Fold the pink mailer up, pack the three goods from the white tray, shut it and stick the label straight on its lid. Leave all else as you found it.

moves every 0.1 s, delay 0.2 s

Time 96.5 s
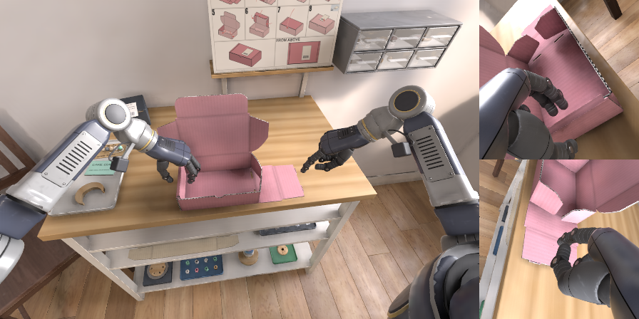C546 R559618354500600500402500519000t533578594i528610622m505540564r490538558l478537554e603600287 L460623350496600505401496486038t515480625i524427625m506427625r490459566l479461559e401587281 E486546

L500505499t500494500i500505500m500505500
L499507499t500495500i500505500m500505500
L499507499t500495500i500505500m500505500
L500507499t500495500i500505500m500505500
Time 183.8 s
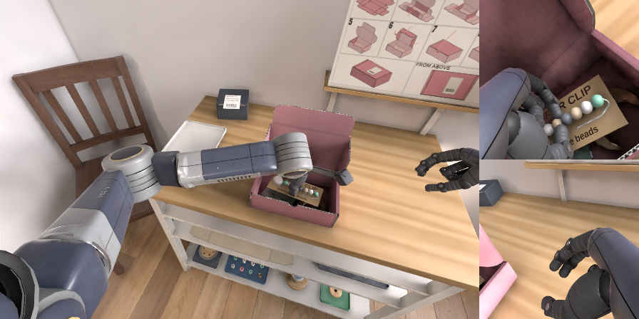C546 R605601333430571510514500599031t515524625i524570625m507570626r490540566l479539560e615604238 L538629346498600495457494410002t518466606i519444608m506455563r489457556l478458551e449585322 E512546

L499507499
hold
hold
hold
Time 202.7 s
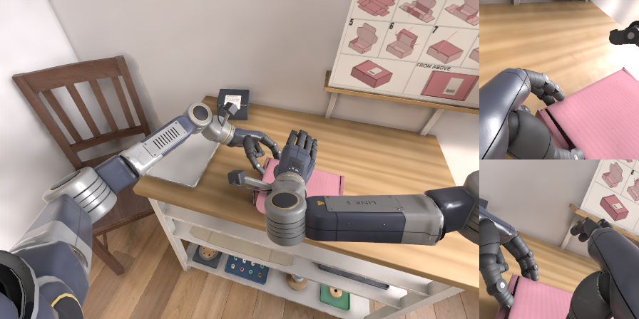C546 R528608351500581559541446573096t514465607i521629607m504630608r487631605l469625583e593570294 L521621362555560442435487425064t518491625i524413625m506411625r490459565l479461558e424593313 E512546

R506485513503501499500
R505489510
R503494506
R501498501
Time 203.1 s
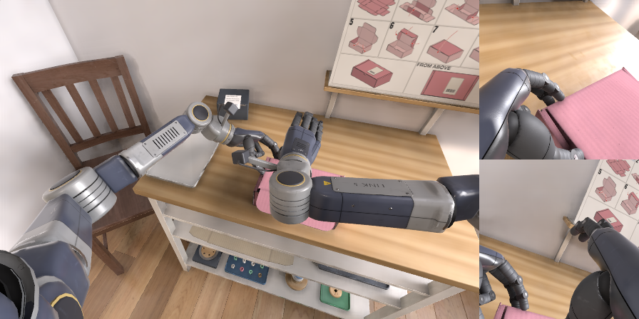C546 R530600358502578562541442571096t515464607i521629607m504630608r487631605l469625583e595566294 L521621362555560442435487425064t518491625i524413625m506411626r490459565l479461558e424593313 E512546

R498498493497499501500
R495496487493498502500
R495492488491498503500e502492499
R496488492490497504500
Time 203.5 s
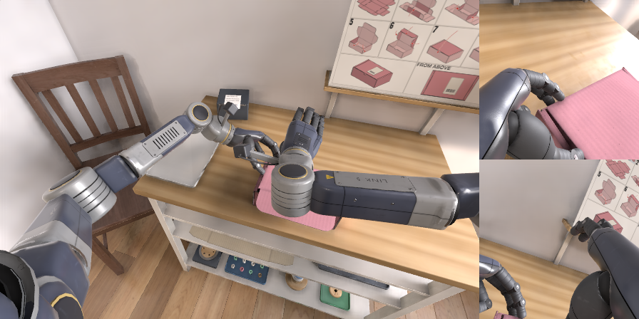C546 R530598358501579561541444572096t515464606i521629607m504630608r487631605l469625583e595565294 L521621362555560442435487425064t518492625i524413625m506411626r490459565l479461558e424593313 E512546

R497483496491497504500
R498482498493498503500
R499488499496499501500
hold
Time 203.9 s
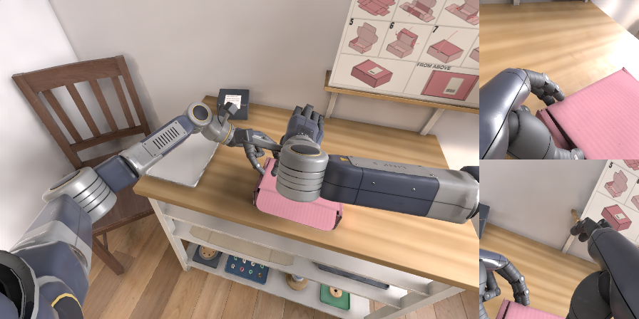C546 R528593355495587549541457580096t515464606i521629607m504630608r487631605l469625583e597562293 L521621362555560442435487425064t518492625i524413625m506411626r490459565l479461558e424593313 E512546

hold
hold
hold
R497500497494498503500
R495500495487496506500e503499498
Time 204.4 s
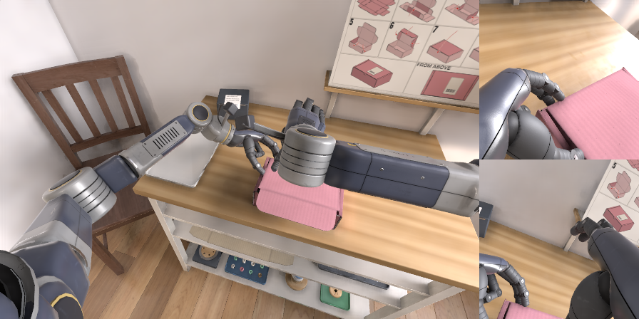C546 R528590355494589546540460582096t515464606i521629607m504630608r487631605l469625583e597560293 L521621362555560442435487425065t518492625i524413625m506411626r490459565l479461558e424593313 E512546

R494499494485495507500e503498498
R494498494486496507500
R494499495486496506500
R494500495486495506500 L499501499
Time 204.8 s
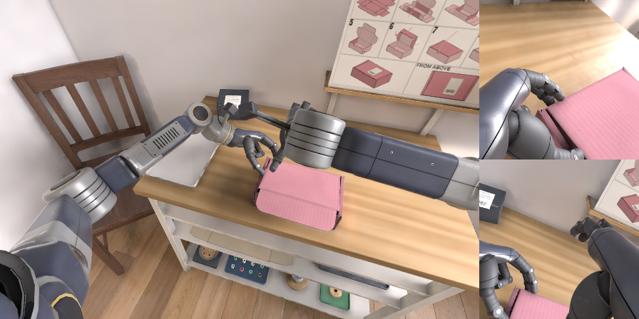C546 R525591352485594531538477589096t515464606i521629607m504630608r487631605l469625583e598560292 L521621362555560442435487425065t518492625i524413625m506411626r490459565l479461558e424593313 E512546

R493500495486495507500 L495499504
R494499495487496506500 L492497508500500500500
R496499496492498503500 L494496506t498502500i500500501
R499499498498499501500 Lt500503500i500499500r500500502l500500501
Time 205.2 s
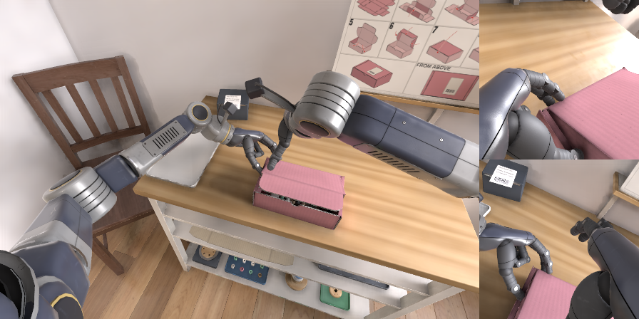C546 R522591350474596508533501594096t515464606i521629607m504630608r487631605l469625583e597562292 L520621363555560442435487425064t517491625i524413625m506412626r490459565l479461558e424593314 E512546

hold
hold
hold
hold
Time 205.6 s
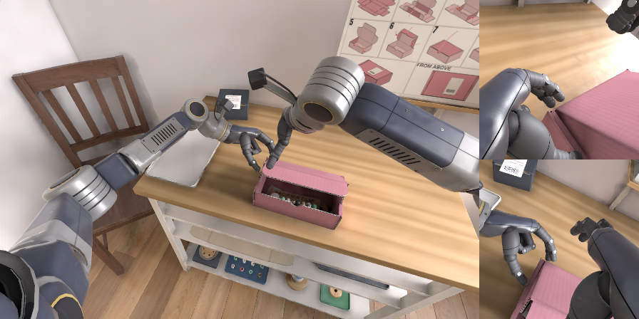C546 R521591349471596501531508595096t515464606i521629607m504630608r487631605l469625583e597563293 L518620365555560442435487425065t515493625i524413625m506413626r490459566l478461559e425592314 E512546

R500500500
hold
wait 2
R498513491505502498500e503504498 L503502495
R497525484511504496500e503508497 L506504491
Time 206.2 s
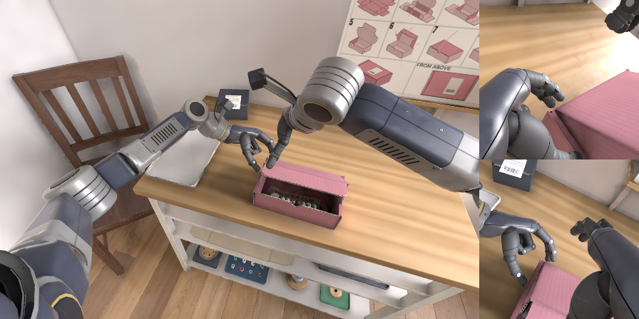C546 R521591349471596501531508595096t515464606i521629607m504630608r487631605l469625583e597563293 L518620365555560442435487425066t515494625i524413625m506413626r490459566l478461559e425592314 E512546

R498523487513504496500e501508498 L504503493m500499500
R500517494512503496500 L501500497
R502514501508502497500
R503512505505502498500
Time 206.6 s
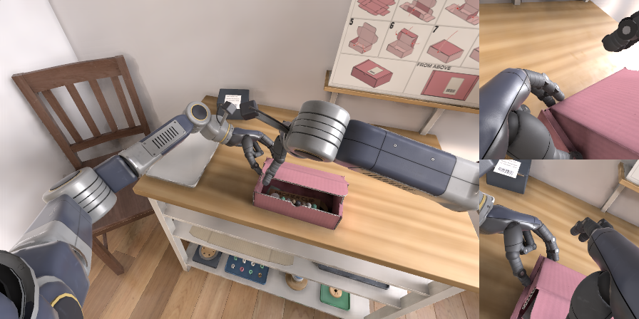C546 R520599345476596515535494593096t515464606i521630607m504630608r487631605l469625583e598565292 L520621363555560442435487425066t515494625i524413625m506413626r490459566l478461559e424593313 E512546

R503511506505502498500 Lm500501500
R504510505506502498500
R504511506506502498500 Lm500503500
R505512508506502498500 Li499503501
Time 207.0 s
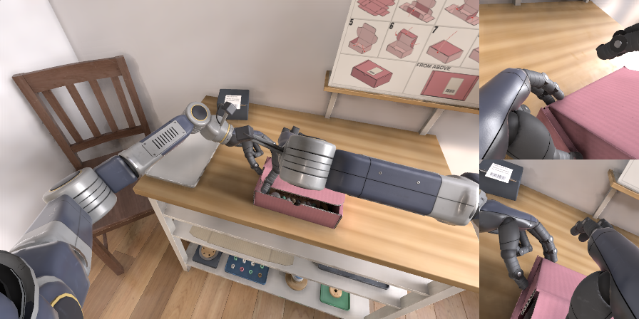C546 R521604347480595526538483591096t516463606i521630607m504630608r487631605l469625583e598568292 L520621363555560442435487425068t515494625i524411625m506410626r490459566l478461559e424593313 E512546

R505511509505501498500t499501501 Lm500503499
R505509509505501498500e499501500 Lm500503499
R505508510504501498500 Li500502500
R505508512503501499500
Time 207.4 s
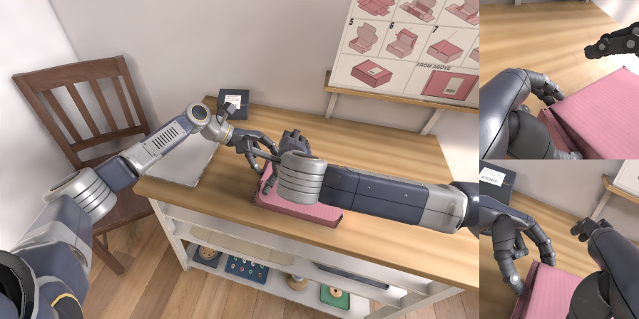C546 R523609351484593534539475589096t515463606i521630607m504630608r487631605l469625583e598571291 L520621363555560442435487425067t515494625i524412626m506412625r490459566l478461559e424593313 E512546

R506506512504502499500t499501501 Li500502500
R506503512506502498500
R505501510509502497500 Li499502500m500502500
R505500508510503497500 L500500498
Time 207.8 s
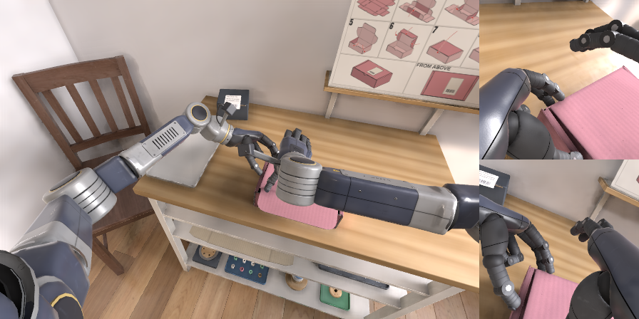C546 R526613356486591539540469586096t515463606i521630607m504630608r487631605l469625583e597572291 L520621363555560442435487425067t515494625i524412626m506413625r490459566l478461559e424593313 E512546

R503499505507502497500
R501499500e498497502
R497497490499500500500e500496501
R492495480496499502500e501498500
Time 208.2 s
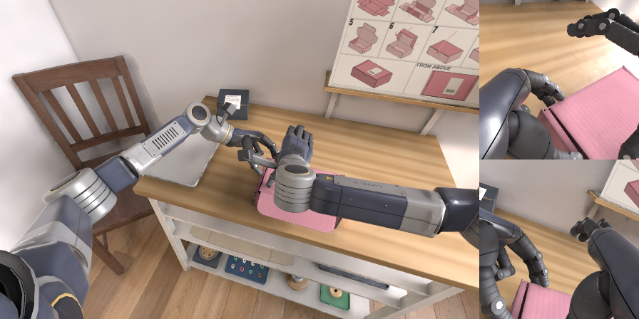C546 R528613361491586550541458581096t515464606i521630607m504630608r487631605l469625583e596574292 L520621363555560442435487425066t515494625i524412626m506413625r490459566l478461559e424593313 E512546

R490493474e499499501 Lm500500501
R490492473498499501500e497499502 Lm500499501
R491488477498499501500t500499499e496496503
R494484484498499500500
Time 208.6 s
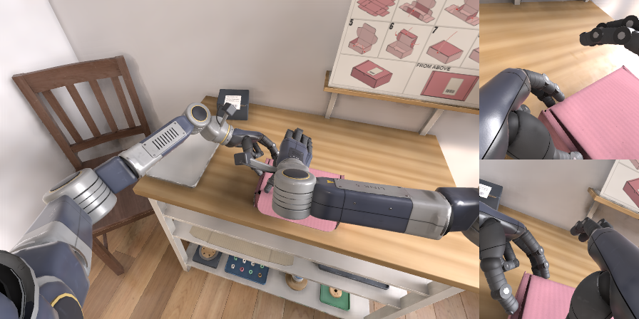C546 R525611353490588547541461582096t515465607i521630607m504630608r487631605l469625583e596573292 L520621362555560442435487425066t515494625i524413626m506414625r490459566l478461559e424594313 E512546

R498476495
R501471504499500500500
R502481505 Li500501499m500500499
R501493501
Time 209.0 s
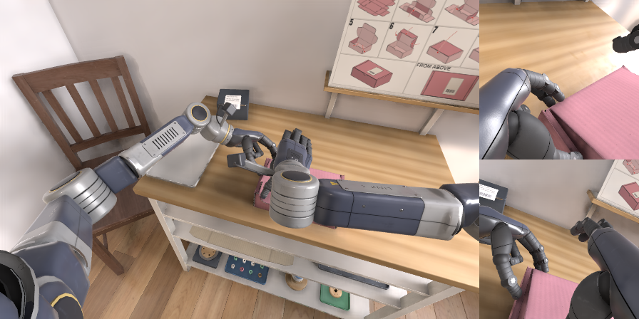C546 R522604347489589544540464584096t515464606i521630607m504630608r487631605l469625583e595570293 L520621363555560442435487425066t515494625i524413626m506413626r490459566l478461559e424593313 E512546

hold
Li499500500
R500501498
R499503492497498500500e501497499
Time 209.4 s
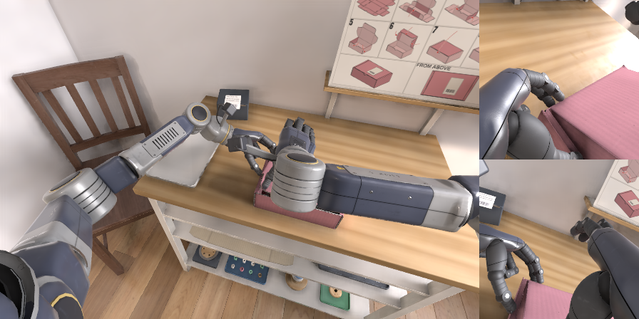C546 R523599348489589543541464584096t515464606i521630607m504630608r487631605l469625583e595568293 L520621362555560442435487425066t515494625i524413625m506413625r490459566l478461559e424593313 E512546

R497505485493497501500 Li500500501
R497505482491497501500
R497506483490496501500
R498506489488496503500 Li500501500
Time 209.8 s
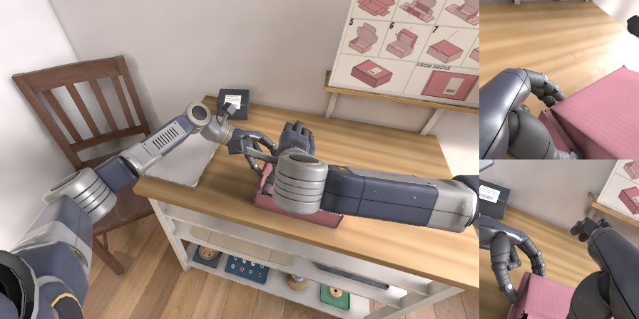C546 R522600345487591538539469587096t515464606i521630607m504630608r487631605l469625583e596567293 L520621363555560442435487425066t515494625i523412625m506413625r490459566l478461559e424593313 E512546

R498505496486496504500
R499505500486496505500e505501496
R499506501488497504500e504503497
R501505504494498502500e502504498
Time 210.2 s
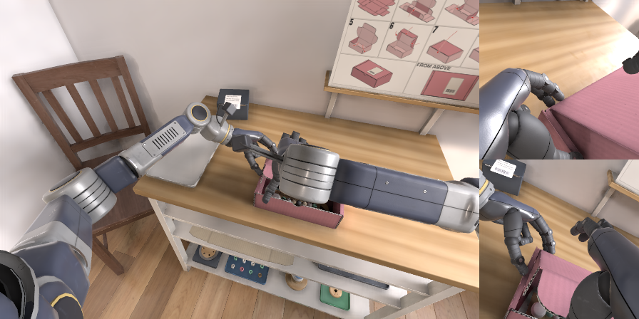C546 R521603340482596520534487593096t515464606i521630607m504630608r487631605l469625583e597569292 L520621363555560442435487425067t515494625i523412625m506413625r490459566l478461559e424593313 E512546

R502505506 Li501501500
R503506506
R503507506502501500500
R504509507503502499500
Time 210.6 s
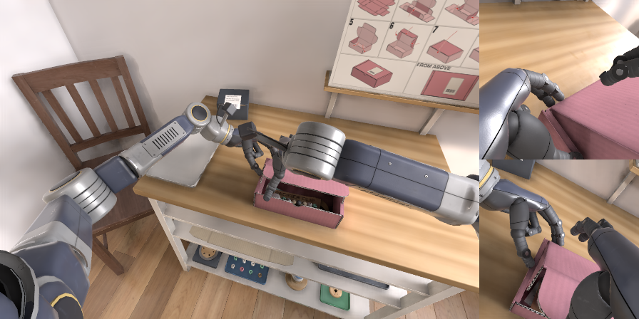C546 R521606341478597508531499595096t515463606i521630607m504630608r487631605l469625583e599570291 L520621363555560442435487425066t515494625i524412625m506413625r490459566l478461559e424593313 E512546

R504509507504501499500
R503506505503501499500 Lm500502501
Li499505501
Lm500503501
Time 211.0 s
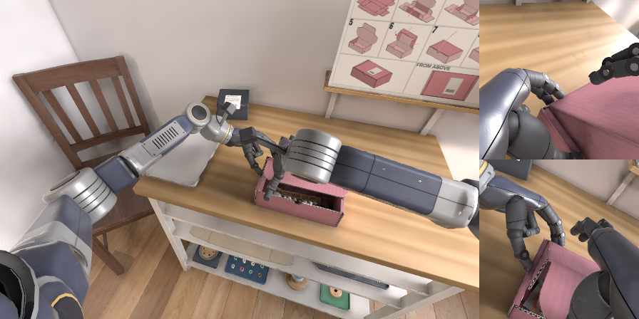C546 R522609344478597512532495595096t515463606i521630607m504630608r487631605l469625583e599572290 L520621363555560442435488425069t515494625i525410625m506410625r490459566l478461559e424593313 E512546

R501501501 Li499506500m500504500
R501501502501500500500 Li499507500
R502503508503500499500 L503501498500499500500m501505500
R503506513506501498500 L504501498500497500500i499507500
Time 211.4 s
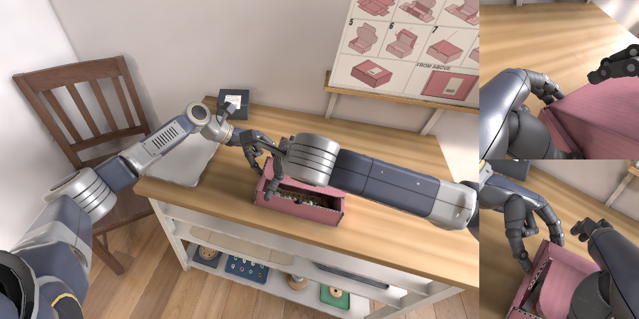C546 R522609344479597513533494594096t515463606i521630607m504630608r487631605l469625583e599573290 L520621363555560442435488425069t515494625i524410625m506411626r490459566l478461559e424593313 E512546

R503507514509502497500 Lm501504499
R503506514511503496500e497502502
R504504514512503497500e496501502 L501500497t500498500
R505503514512503497500t502500500
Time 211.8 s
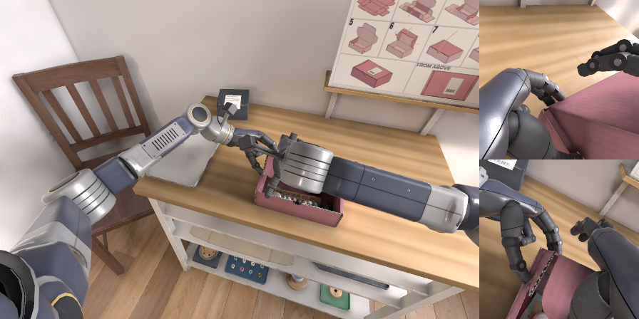C546 R523612350483596523534483593096t514464606i521630607m504630608r487631605l469625583e598574290 L521621364557560444438488423068t515496625i524413625m507413625r490459566l478461559e424594313 E512546

R506501513512503496500 L501500497500500500500t500497500m500502500
R505500513512503496500
R505500512513504496500t501501501
R506499511514504496500t501501501e494503503 Lt501496500m500502500
